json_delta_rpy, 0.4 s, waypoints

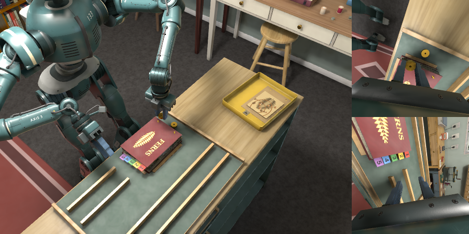R 484 -232 122, 79 0 -61, 61 0 79, 43. L 487 46 87, -1 0 -100, 99 17 -1, 25. Base. Camera 1084 -568 1085, -42 49 -76, 76 64 0

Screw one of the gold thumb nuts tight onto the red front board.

{"right": {"position": {"x": 0.0, "y": -0.1, "z": 0.0}}, "left": {"position": {"x": -0.8, "y": -17.9, "z": -0.1}, "rotation": {"roll": 0.0, "pitch": 0.0, "yaw": -0.1}, "grip": 0.00}, "base": {"forward": 0.0, "left": 0.1, "turn_left": 0.0}}
